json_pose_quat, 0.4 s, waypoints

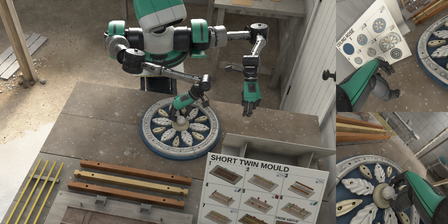R 473 89 68, 0 0 -100, 7 -100 0, 30, tips 4 26 122, 24 74 126, 4 68 124, -10 43 56, -22 42 51. L 470 381 112, -1 -1 -100, -100 0 0, 49, tips 15 -14 125, 24 -79 125, 6 -79 125, -10 -40 66, -21 -40 59. Base. Camera 1579 -47 1309, -68 5 -73, 6 100 1
{"right": {"position": [0.473, 0.089, 0.068], "rotation": [0.001, -0.999, -0.036, -0.002], "gripper": 0.030, "thumb": [0.004, 0.026, 0.122], "index": [0.024, 0.074, 0.126], "middle": [0.004, 0.068, 0.124], "ring": [-0.010, 0.043, 0.056], "little": [-0.022, 0.042, 0.051]}, "left": {"position": [0.470, 0.381, 0.112], "rotation": [0.006, 0.706, -0.708, 0.002], "gripper": 0.049, "thumb": [0.015, -0.014, 0.125], "index": [0.024, -0.079, 0.125], "middle": [0.006, -0.079, 0.125], "ring": [-0.010, -0.040, 0.066], "little": [-0.021, -0.040, 0.059]}, "base": [0.000, 0.000, 0.000]}

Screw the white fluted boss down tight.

{"right": {"position": [0.476, 0.088, 0.067], "rotation": [0.001, -0.999, -0.039, -0.001], "gripper": 0.051, "thumb": [0.015, 0.014, 0.124], "index": [0.024, 0.079, 0.125], "middle": [0.007, 0.079, 0.125], "ring": [-0.010, 0.039, 0.063], "little": [-0.021, 0.039, 0.059]}, "left": {"position": [0.471, 0.381, 0.112], "rotation": [0.005, 0.702, -0.712, -0.001], "gripper": 0.050, "thumb": [0.015, -0.015, 0.125]}, "base": [0.000, 0.000, -0.001]}
